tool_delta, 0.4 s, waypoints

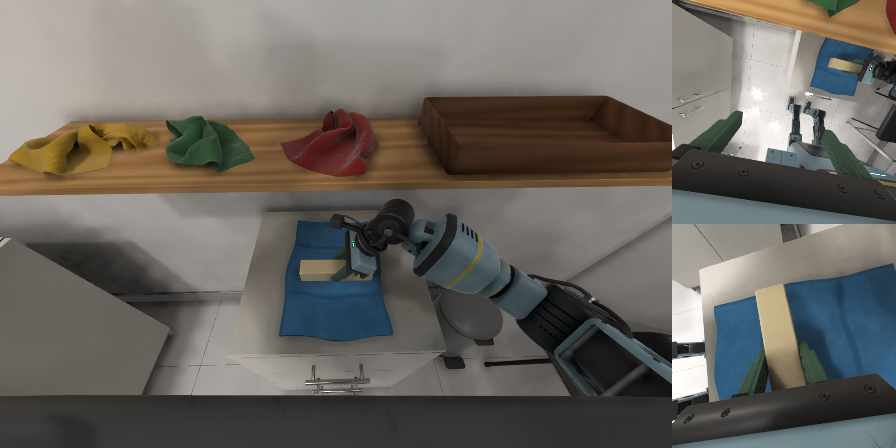R 1 501 289, -53 85 -1, 0 1 100, 40. L -284 41 141, 0 100 0, 100 0 0, 110. Base. Head 0 49. Camera 1324, 0 75 66, 100 0 0

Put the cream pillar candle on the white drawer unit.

R492548514499500500494 L500500500 E500499
